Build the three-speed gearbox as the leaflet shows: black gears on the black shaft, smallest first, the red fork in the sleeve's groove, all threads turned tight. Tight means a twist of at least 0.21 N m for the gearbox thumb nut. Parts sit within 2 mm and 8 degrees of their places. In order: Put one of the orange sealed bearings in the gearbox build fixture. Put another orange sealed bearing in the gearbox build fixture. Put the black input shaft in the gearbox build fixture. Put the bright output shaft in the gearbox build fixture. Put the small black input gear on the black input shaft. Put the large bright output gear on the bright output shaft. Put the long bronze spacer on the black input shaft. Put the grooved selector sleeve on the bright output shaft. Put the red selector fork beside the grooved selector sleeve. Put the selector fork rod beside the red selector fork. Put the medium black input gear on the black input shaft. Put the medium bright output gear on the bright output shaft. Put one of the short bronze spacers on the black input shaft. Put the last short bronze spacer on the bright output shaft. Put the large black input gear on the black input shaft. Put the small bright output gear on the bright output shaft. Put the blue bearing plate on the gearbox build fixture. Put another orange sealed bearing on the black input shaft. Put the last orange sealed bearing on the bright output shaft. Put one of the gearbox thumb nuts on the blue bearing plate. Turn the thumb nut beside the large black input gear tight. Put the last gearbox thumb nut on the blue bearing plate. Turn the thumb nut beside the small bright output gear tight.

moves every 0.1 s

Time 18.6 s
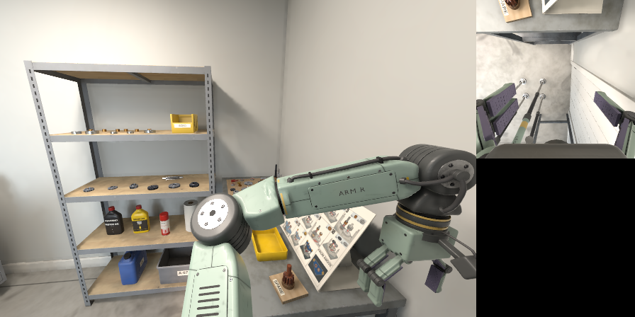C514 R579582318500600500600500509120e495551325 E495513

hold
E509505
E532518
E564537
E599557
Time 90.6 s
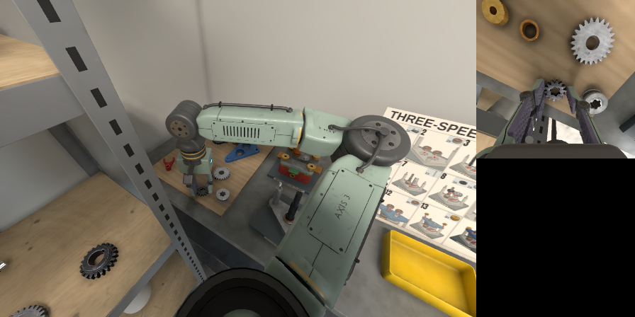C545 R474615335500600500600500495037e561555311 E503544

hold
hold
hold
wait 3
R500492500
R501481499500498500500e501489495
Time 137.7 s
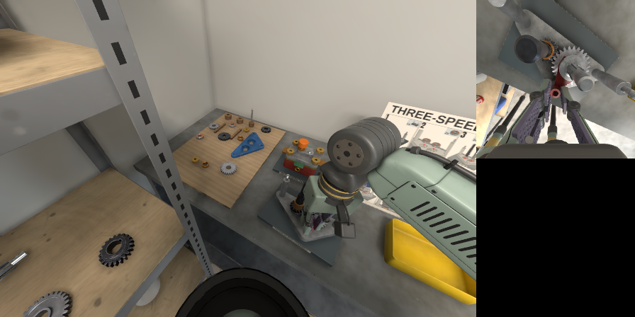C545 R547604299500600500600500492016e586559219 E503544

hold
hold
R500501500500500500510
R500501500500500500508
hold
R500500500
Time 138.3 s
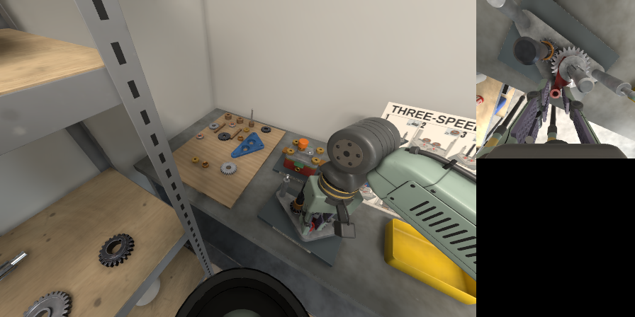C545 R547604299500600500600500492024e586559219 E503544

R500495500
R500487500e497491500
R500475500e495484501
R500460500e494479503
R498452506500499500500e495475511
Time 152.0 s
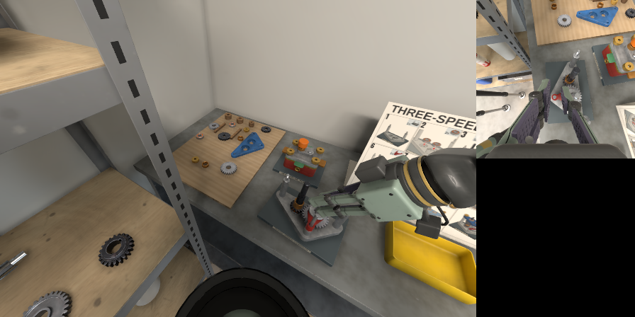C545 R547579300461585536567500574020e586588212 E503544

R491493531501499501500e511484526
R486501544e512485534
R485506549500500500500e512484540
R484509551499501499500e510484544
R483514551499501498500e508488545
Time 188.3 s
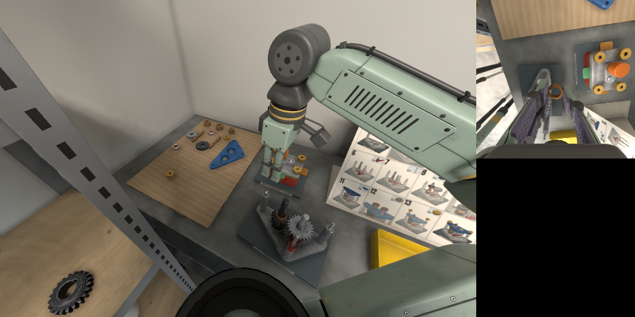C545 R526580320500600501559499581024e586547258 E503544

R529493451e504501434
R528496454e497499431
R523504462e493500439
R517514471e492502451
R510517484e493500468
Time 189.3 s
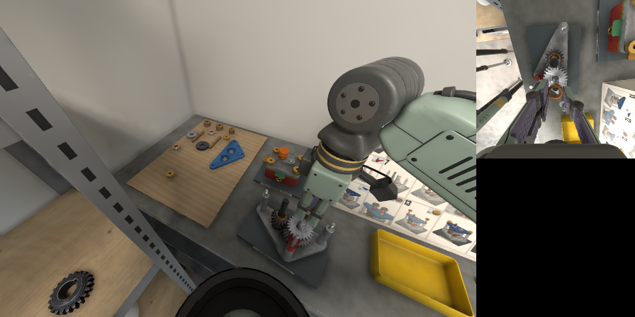C545 R540584297500600500559500581024e584548222 E503544

R500501500
R500504500
R500508500
R500512500
R500514500
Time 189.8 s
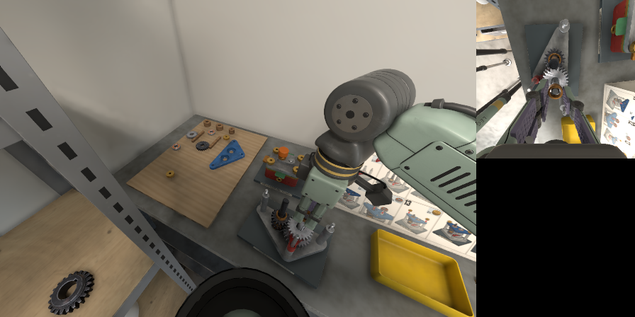C545 R540588297500600500559500581024e584550222 E503544

R500517500
R500519500e501506497
R500517500
R500515499
R500513500
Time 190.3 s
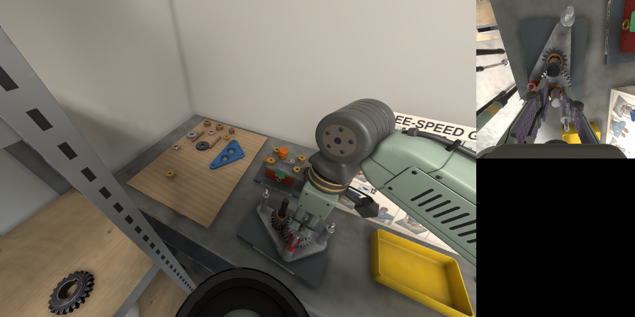C545 R540597297500600500559500581024e585553221 E503544

R500511500
R500507500
R499502500
hold
hold
R500501500500500500510
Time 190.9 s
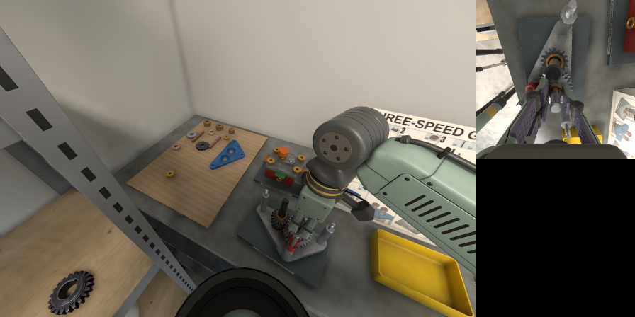C545 R539599297500600500559500581024e586555221 E503544

R500501500500500500508
hold
hold
hold
hold
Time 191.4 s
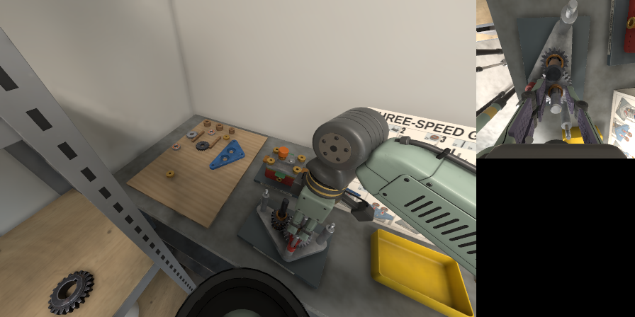C545 R539599297500600500559500581034e586555221 E503544

R500496500
R500488500
R500475500e496487501
R500461500e494481503
R496454505e493474510
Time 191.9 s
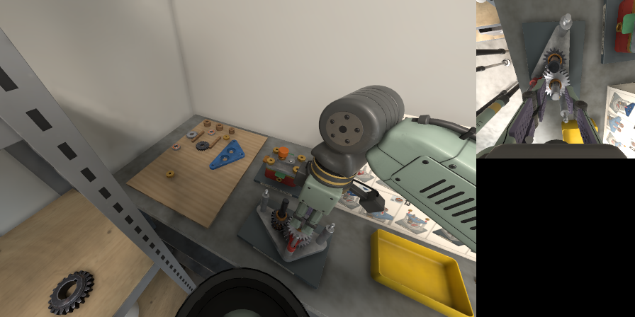C545 R539589297500600501559499581032e584550221 E503544

R490456513e494473522
R482467524499500500534e501481542
R473485534e506492561
R468500541e505497569
R465507544e499497568
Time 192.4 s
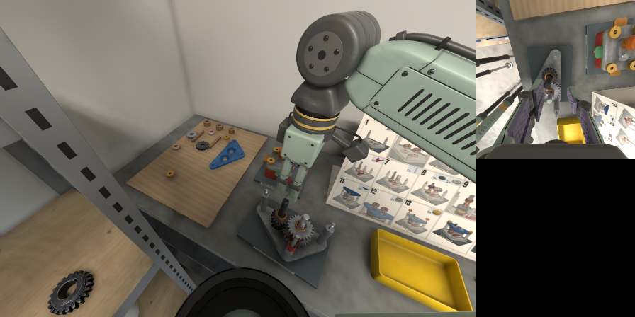C545 R529576310500600499559500581045e585542245 E503544

R465509545
R466510543
R466511543e485495554
R466511543e484504557
R466511544
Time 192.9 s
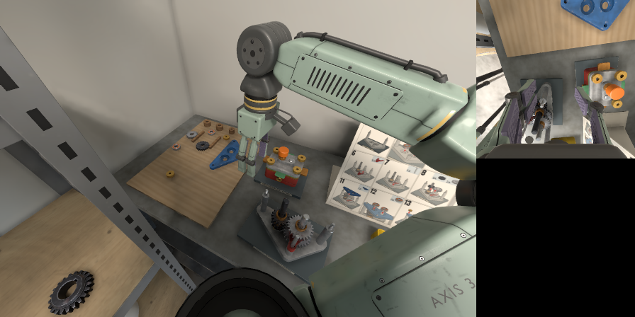C545 R512581333500600499559501581066e578539275 E503544

R466510544e478509554
R467510543e476513552
R466511543
R466511544
R466510544
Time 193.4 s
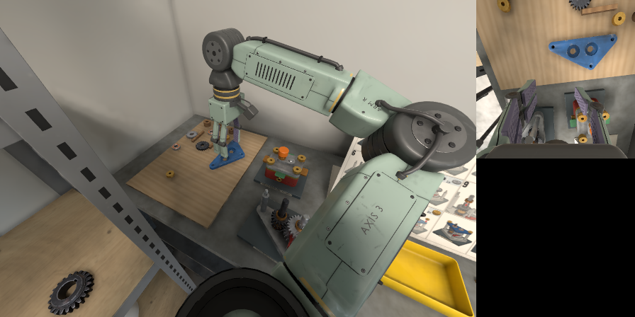C545 R494586355500600499559501581066e564543302 E503544

R466511544
R466511544e462504533
R466511544e460504530
R466510544e458507529
R467515543e458511528
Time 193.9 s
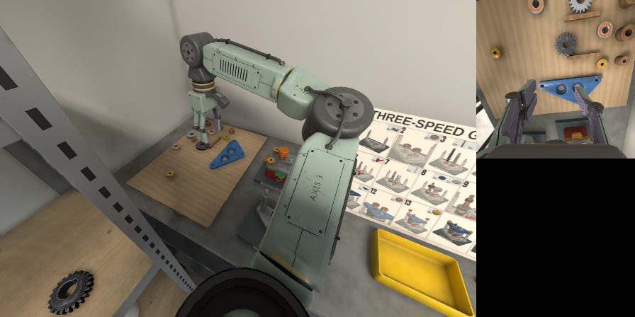C545 R477591378500600499559501581066e543546320 E503544

R469522541e460515524
R475530533e469518519
R484535522e482519513
R493532511
R498524505
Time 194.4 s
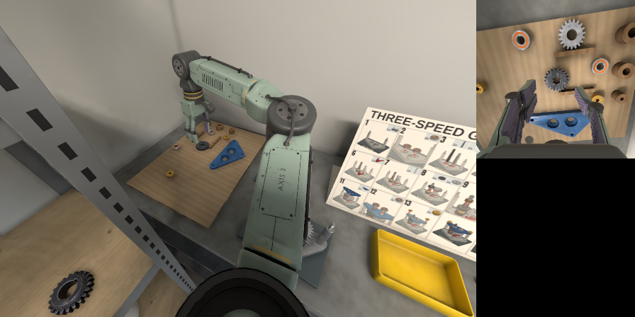C545 R466605392500600499559501581066e529554329 E503544

R499512502
R500505500
hold
hold
hold
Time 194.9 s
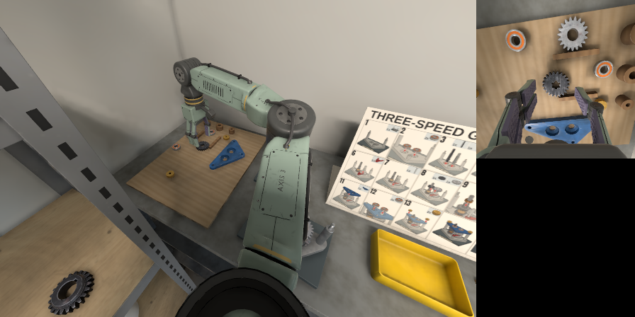C545 R466608392500600500559500581066e530556329 E503544

R500505501
R501511501
R501517500
R500518500
R500515500e502504500
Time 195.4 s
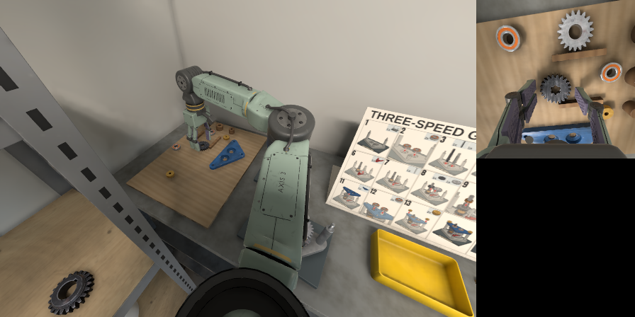C545 R466615392500600500559500581066e531559330 E503544

R500509501
hold
R500501500
R501500500500500500480
hold
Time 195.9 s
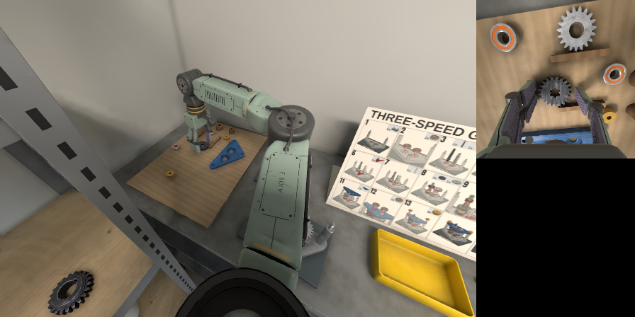C545 R466616393500600500559500581064e531559330 E503544

R500500500
hold
hold
hold
hold
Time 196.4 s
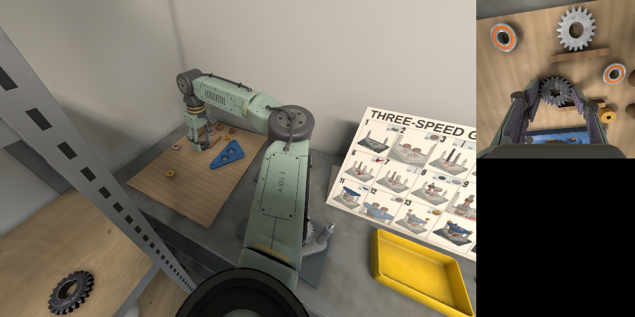C545 R466616393500600500559500581055e531559330 E503544

hold
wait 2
R500492500
R500482499
R502466496501501500500
R507455491e505478492
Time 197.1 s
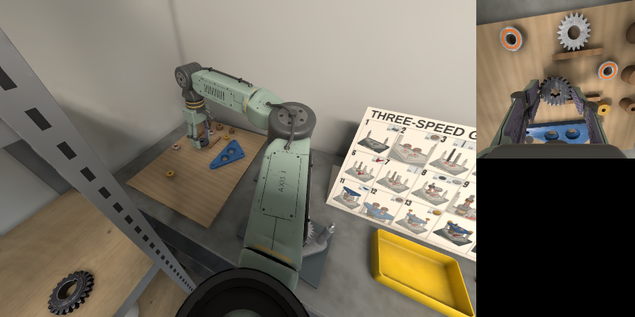C545 R466609392500600500559500581055e531556329 E503544

R515457480500502500500e517475486
R523464469e529477480
R528475461499502500500e538483475
R531483457499502500500e541487472
R533486455499502500500e542489469
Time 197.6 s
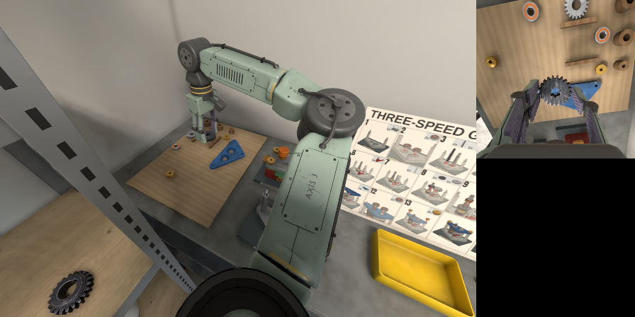C545 R477592376500600501561499579055e546546318 E503544

R534487454499502500500e541491467
R533487455499502500500e537492466
R532487455499502500500e535493463
R532487456499502500500e532495462
R533487454499503500500e532497459
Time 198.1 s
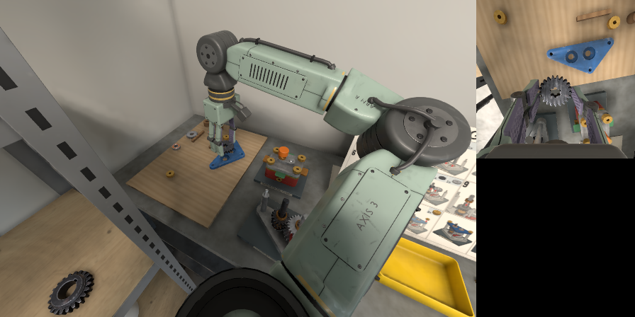C545 R494586353500600502564499577055e566542299 E503544

R533487454e530499458
R533487455498502500500e528501457
R533487455498502500500e526503455
R533486455499503500500e523506455
R533486455e521508453
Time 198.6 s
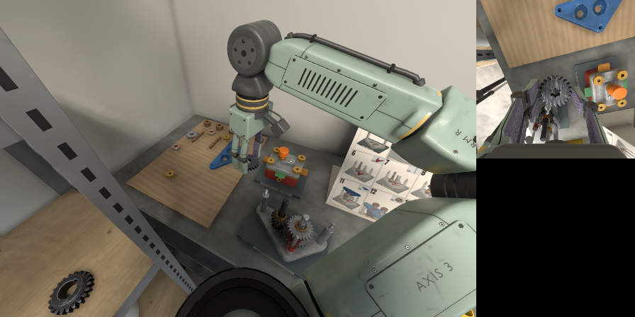C545 R511579329500600501568499574055e580543276 E503544

R533487455499502500500e519510452
R532488456e515509451
R531490458499502500500e509502443
R526500465e506503448
R519510474499501500500e503504457
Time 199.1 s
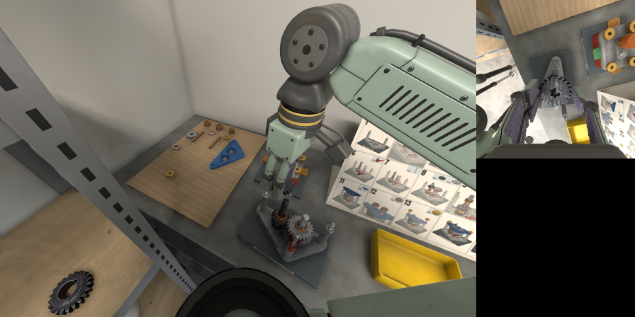C545 R527575308500600501570499572055e587547248 E503544

R510515486e500502472
R504513494499501500500e498498483
R501508498e498497492
hold
hold
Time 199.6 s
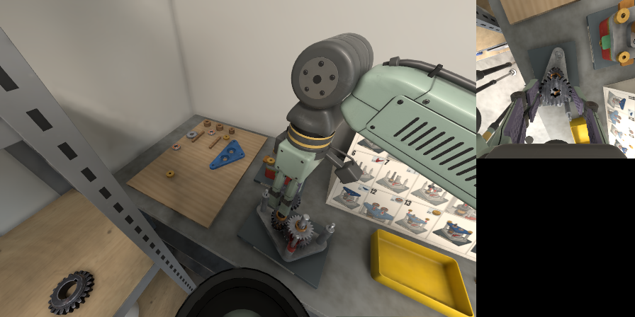C545 R529580304500600500571500571055e586547240 E503544

hold
R500502501
R500506501500499500500
R500512501
R500516500
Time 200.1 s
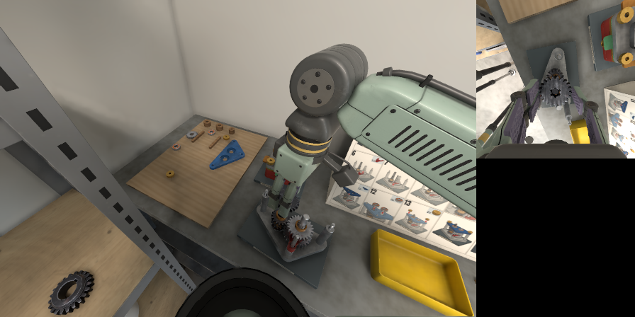C545 R529584304500600500570500572055e587548240 E503544

R500522500
R500525500
R499523500e503509497
R500517500
R500512500
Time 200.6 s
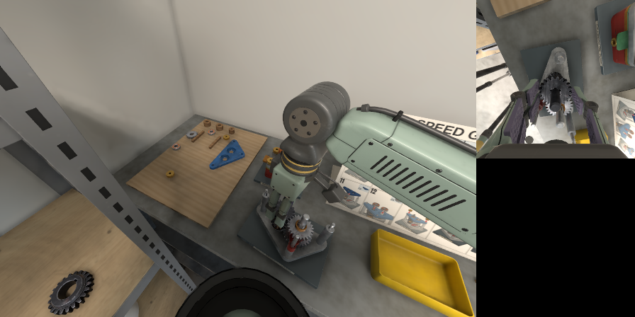C545 R529594304500600500570500572055e589553239 E503544

R500509500
R500505500
hold
hold
R500500500500500500510
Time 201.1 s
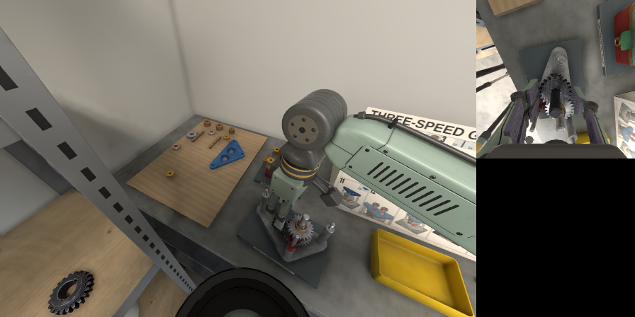C545 R529596304500600500570500571055e589555239 E503544

R500500500500500500507
hold
hold
R500495500
R500487500
